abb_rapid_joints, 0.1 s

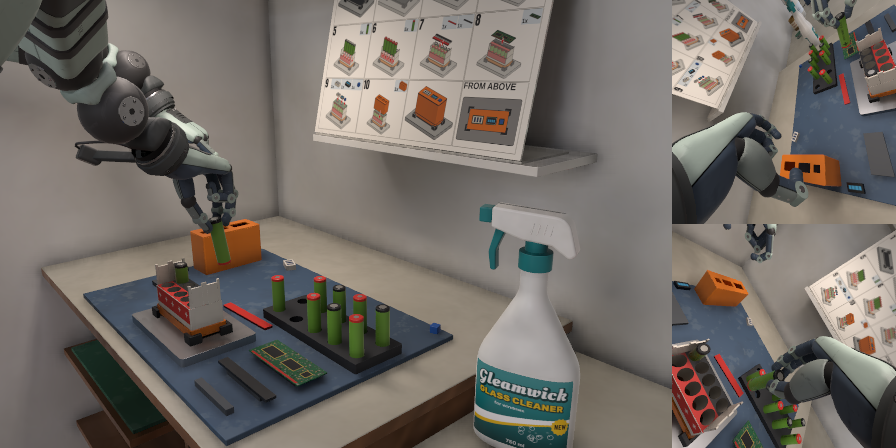R joints 141 12 64 118 53 11 -3, 476 14 175, 20 2 -98, 92 33 20, 10, tips 13 28 104, 20 50 105, 5 51 106, -8 35 48. L joints 152 39 19 94 17 -38 -69, 544 263 186, 0 0 -100, -70 71 0, 31, tips 12 -9 91, 13 -70 92, 5 -37 62, -8 -34 55. Torso joints 711. Base. Camera 192 -672 378, 55 79 -28, 81 -58 -2
T_ROB_R: MoveAbsJ [141.5,11.8,64.0,118.4,53.4,10.8,-3.2], vmax, fine, tool0;
T_ROB_R: g_MoveTo 10.3;
T_ROB_R: Set_thumb [12.8,28.0,104.4];
T_ROB_R: Set_index [20.2,50.5,105.2];
T_ROB_R: Set_middle [4.6,51.4,105.7];
T_ROB_R: Set_ring [-8.1,34.8,47.7];
T_ROB_L: MoveAbsJ [151.8,39.3,19.4,93.7,17.3,-37.6,-68.7], vmax, fine, tool0;
T_ROB_L: g_MoveTo 31.3;
T_ROB_L: Set_thumb [12.4,-9.3,91.0];
T_ROB_L: Set_index [12.6,-69.8,91.7];
T_ROB_L: Set_middle [5.2,-36.6,62.2];
T_ROB_L: Set_ring [-8.4,-34.0,55.3];
Set_torso [711.0];
Set_base [0.0,0.0,0.0];

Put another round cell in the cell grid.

T_ROB_R: MoveAbsJ [143.9,11.0,65.4,124.3,55.4,12.7,3.0], vmax, fine, tool0;
T_ROB_R: g_MoveTo 0.0;
T_ROB_R: Set_thumb [13.7,43.2,99.2];
T_ROB_R: Set_index [18.5,43.7,102.4];
T_ROB_R: Set_middle [4.5,43.8,102.5];
T_ROB_R: Set_ring [-9.1,35.8,46.8];
T_ROB_L: MoveAbsJ [151.7,39.2,19.4,93.5,17.3,-37.6,-68.7], vmax, fine, tool0;
T_ROB_L: g_MoveTo 31.5;
T_ROB_L: Set_thumb [12.3,-9.2,90.9];
T_ROB_L: Set_index [12.3,-69.9,91.6];
T_ROB_L: Set_middle [5.2,-36.7,62.3];
T_ROB_L: Set_ring [-8.3,-34.0,55.4];
Set_base [-0.1,0.2,0.0];
